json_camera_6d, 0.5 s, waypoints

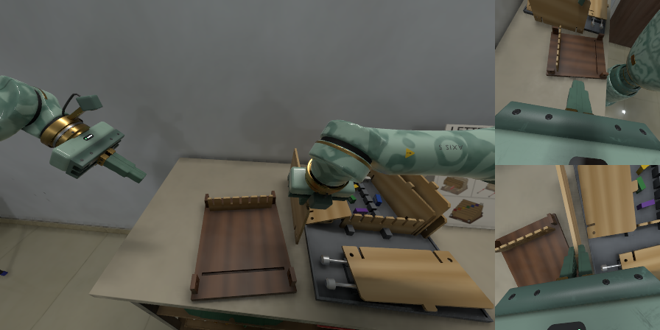R 142 85 420, 4 50 87, 100 6 -8, 6. L -239 24 375, 70 59 39, -9 63 -77, 0. Base. Head 0 39. Camera 1259, 0 -78 -63
{"right": {"position": [0.142, 0.085, 0.420], "rotation": [0.092, -0.864, 0.495, 0.995, 0.061, -0.079], "gripper": 0.006}, "left": {"position": [-0.239, 0.024, 0.375], "rotation": [0.707, -0.506, -0.494, -0.094, 0.625, -0.775], "gripper": 0.000}, "base": [0.000, 0.000, 0.000], "head": [0.002, 0.681]}

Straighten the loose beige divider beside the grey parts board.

{"right": {"position": [0.142, 0.085, 0.420], "rotation": [0.092, -0.864, 0.496, 0.995, 0.061, -0.079], "gripper": 0.021}, "left": {"position": [-0.239, 0.024, 0.375], "rotation": [0.707, -0.506, -0.494, -0.094, 0.625, -0.775], "gripper": 0.000}, "base": [0.000, 0.000, 0.000], "head": [0.002, 0.681]}
